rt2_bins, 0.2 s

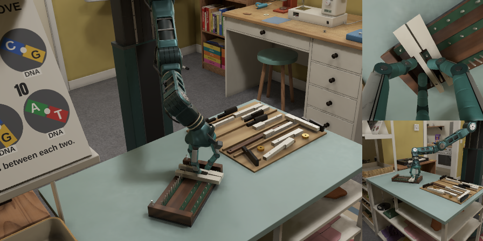R 595 -258 47, 3 -6 -100, -55 -84 3, 23, tips 0 -20 152, 16 9 152, -18 10 153. Base. Camera 1478 -985 836, -71 53 -47, 62 78 -6

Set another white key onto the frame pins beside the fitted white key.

0 128 128 131 128 128 128 211 128 128 128 128 128 128 128 128 128 128 128 128
